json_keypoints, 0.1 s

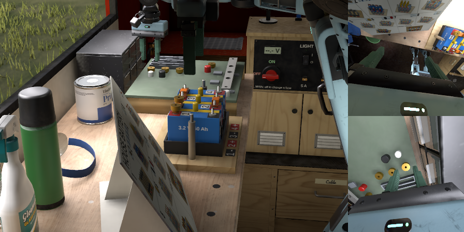R 628 -410 115, 1 1 -100, 99 -12 1, 36. L 375 339 345, 0 0 -100, 0 -100 0, 110. Base. Camera 229 1389 669, 16 -91 -39, -99 -17 -2
{"right": {"points": [626.9, -411.7, 234.8, 599.7, -406.9, 114.7, 655.7, -413.5, 115.0]}, "left": {"points": [375.7, 338.9, 465.2, 375.5, 273.8, 345.2, 375.4, 403.8, 345.1]}, "base": [0.0, 0.0, 0.000]}

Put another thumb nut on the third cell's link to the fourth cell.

{"right": {"points": [626.9, -411.6, 228.8, 600.6, -407.2, 108.5, 656.5, -413.9, 109.2]}, "left": {"points": [375.6, 338.9, 465.2, 375.4, 273.8, 345.2, 375.3, 403.8, 345.2]}}
